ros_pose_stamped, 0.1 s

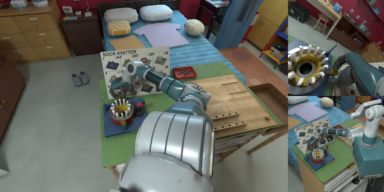R 399 -535 97, 0 -1 -100, 94 34 0, 29, tips 15 25 124, 24 68 125, 6 69 125, -11 43 56, -22 42 51. Base. Head -70 50. Camera 77 -79 742, 22 -60 -77, -94 -34 0
pose: {position: {x: 0.3985, y: -0.5346, z: 0.0974}, orientation: {x: 0.575, y: 0.818, z: -0.003, w: 0.002}}
gripper: {position: 0.0286}
thumb: {thumb_x: 0.0150, thumb_y: 0.0247, thumb_z: 0.1243}
index: {index_x: 0.0242, index_y: 0.0677, index_z: 0.1254}
middle: {middle_x: 0.0061, middle_y: 0.0689, middle_z: 0.1254}
ring: {ring_x: -0.0105, ring_y: 0.0425, ring_z: 0.0563}
little: {little_x: -0.0221, little_y: 0.0416, little_z: 0.0512}
base: {forward: 0.0000, left: 0.0000, turn_left: 0.000}
head: {pan: -1.220, tilt: 0.873}

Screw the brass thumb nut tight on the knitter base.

pose: {position: {x: 0.3992, y: -0.5341, z: 0.0972}, orientation: {x: 0.357, y: 0.934, z: 0.001, w: 0.004}}
gripper: {position: 0.0291}
thumb: {thumb_x: 0.0150, thumb_y: 0.0241, thumb_z: 0.1243}
index: {index_x: 0.0242, index_y: 0.0689, index_z: 0.1254}
middle: {middle_x: 0.0060, middle_y: 0.0687, middle_z: 0.1254}
ring: {ring_x: -0.0105, ring_y: 0.0425, ring_z: 0.0578}
little: {little_x: -0.0216, little_y: 0.0406, little_z: 0.0532}
